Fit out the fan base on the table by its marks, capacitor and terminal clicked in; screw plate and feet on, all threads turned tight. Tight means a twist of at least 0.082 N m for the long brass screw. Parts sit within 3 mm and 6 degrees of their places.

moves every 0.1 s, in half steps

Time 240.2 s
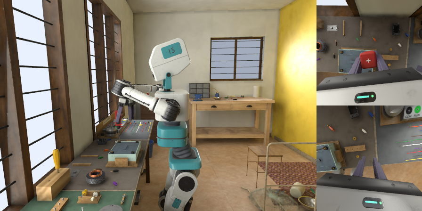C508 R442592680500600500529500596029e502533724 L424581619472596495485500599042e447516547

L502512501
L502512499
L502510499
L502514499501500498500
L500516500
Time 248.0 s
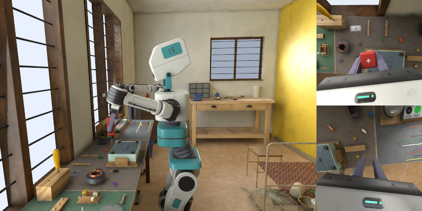C508 R442592680500600500529500596029e502533724 L423583568471596496486500599042e452521496

hold
L500516500
hold
hold
Le501500498
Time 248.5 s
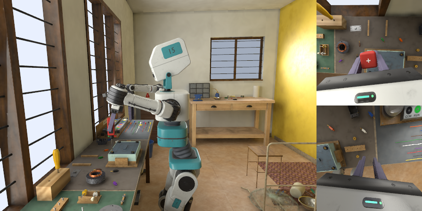C508 R442592680500600500529500596029e502533724 L423583568471596496486500599042e452521496

hold
L502516499
hold
hold
hold
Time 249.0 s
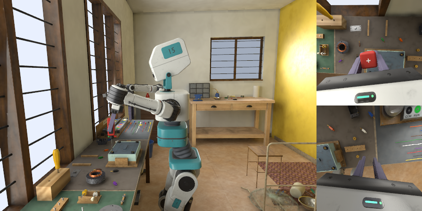C508 R442592680500600500529500596029e502533724 L423583568471596496486500599042e452520496

L500514500
L500514500
hold
L500514500
hold
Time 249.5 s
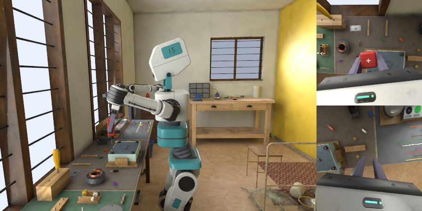C508 R442592680500600500529500596029e502533724 L423584568471596495486500599042e452521496

L502514499
L502514499
hold
L499514498
hold
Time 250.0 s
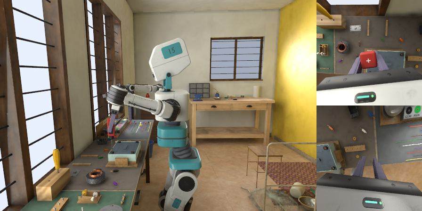C508 R442592680500600500529500596029e502533724 L423584568471596496486500599042e452521496

hold
L500514500
hold
hold
hold
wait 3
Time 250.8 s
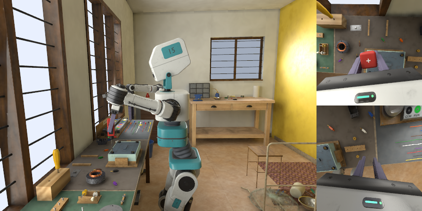C508 R442592680500600500529500596029e502533724 L423584568471596495485500599042e452521496

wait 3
L502506499
L502498499
L502496499501502498500
L502494499499500498500
L502490499
L502482499499500498500
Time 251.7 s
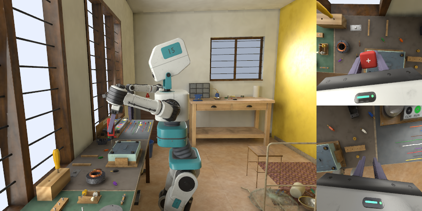C508 R442592680500600500529500596029e502533724 L423584567472596496484500599042e452521496

L502468499
L501454498
L495460489
L479464473500502500500
L466464450500504500500
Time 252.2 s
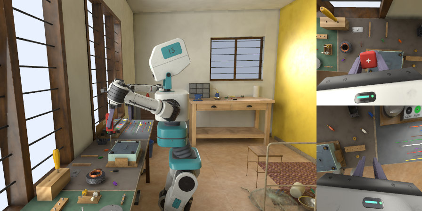C508 R442592680500600500529500596029e502533724 L421575565472596496485500599042e454518494

L454464431500504500500
L446466420501504502500e531506451
L443468417499506502500e530506455
L443470417499506502500e526508463
L443476415498504501500e522512468
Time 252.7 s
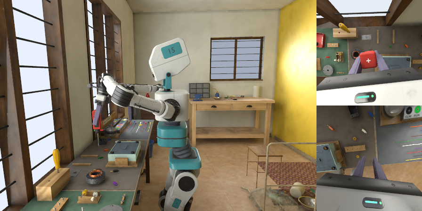C508 R442592680500600500529500596029e502533724 L407566544472596497490500600042e461521482

L442484413498504501500e519514473
L440492414499506502500e518514476
L440496412499506502500e514514479
L440498412500506500500e510514484
L442504413500506500500e503514491
